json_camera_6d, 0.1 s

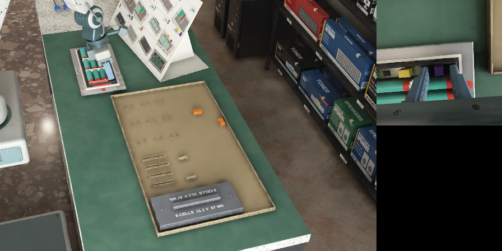R -261 -176 1820, 18 70 69, 29 64 -71, 32. Base. Camera 1105, 4 -76 -65
{"arm": {"position": [-0.261, -0.176, 1.820], "rotation": [0.941, -0.327, 0.090, 0.290, 0.637, -0.714], "gripper": 0.032}, "base": [0.000, 0.000, 0.000]}

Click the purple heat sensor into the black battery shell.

{"arm": {"position": [-0.247, -0.174, 1.790], "rotation": [0.942, -0.319, 0.099, 0.290, 0.634, -0.716], "gripper": 0.032}, "base": [0.000, 0.000, 0.000]}
